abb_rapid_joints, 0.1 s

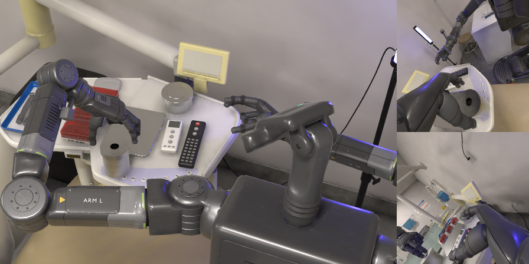R joints 83 9 -91 89 -127 -5 -68, 428 265 92, -50 87 0, 87 50 0, 87, tips 15 -4 125, 24 98 126, 7 98 126, -10 40 66, -21 39 60. L joints 93 118 -66 104 133 -96 -64, 228 502 110, -4 -2 -100, -50 87 1, 85, tips 15 4 124, 24 -97 126, 7 -96 126, -10 -40 64, -21 -39 58. Torso joints 190. Camera -662 -95 1208, 64 27 -72, 37 -93 -1
T_ROB_R: MoveAbsJ [83.5,8.8,-91.5,89.3,-126.7,-4.5,-68.4], vmax, fine, tool0;
T_ROB_R: g_MoveTo 86.8;
T_ROB_R: Set_thumb [14.8,-4.1,124.6];
T_ROB_R: Set_index [23.6,97.8,125.6];
T_ROB_R: Set_middle [6.7,97.7,125.5];
T_ROB_R: Set_ring [-9.6,40.1,66.3];
T_ROB_R: Set_little [-21.1,38.9,59.6];
T_ROB_L: MoveAbsJ [92.9,117.8,-65.7,104.1,133.0,-95.7,-63.8], vmax, fine, tool0;
T_ROB_L: g_MoveTo 85.3;
T_ROB_L: Set_thumb [14.9,3.8,124.4];
T_ROB_L: Set_index [24.0,-96.6,125.6];
T_ROB_L: Set_middle [6.7,-96.4,125.6];
T_ROB_L: Set_ring [-10.2,-39.9,63.5];
T_ROB_L: Set_little [-21.5,-38.9,58.4];
Set_torso [189.5];

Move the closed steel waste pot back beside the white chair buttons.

T_ROB_R: MoveAbsJ [83.6,8.8,-91.3,89.5,-126.7,-4.3,-68.4], vmax, fine, tool0;
T_ROB_R: g_MoveTo 86.9;
T_ROB_R: Set_thumb [14.9,-4.0,124.7];
T_ROB_R: Set_index [23.5,98.4,125.5];
T_ROB_R: Set_middle [6.8,97.7,125.5];
T_ROB_R: Set_ring [-9.7,40.4,65.4];
T_ROB_R: Set_little [-20.9,38.9,59.6];
T_ROB_L: MoveAbsJ [93.4,115.8,-57.4,104.1,135.1,-100.7,-56.5], vmax, fine, tool0;
T_ROB_L: g_MoveTo 85.2;
T_ROB_L: Set_thumb [14.9,3.7,124.4];
T_ROB_L: Set_index [24.0,-96.9,125.6];
T_ROB_L: Set_middle [6.6,-96.3,125.6];
T_ROB_L: Set_ring [-10.2,-40.0,64.7];
T_ROB_L: Set_little [-21.1,-38.8,58.9];
Set_torso [188.3];
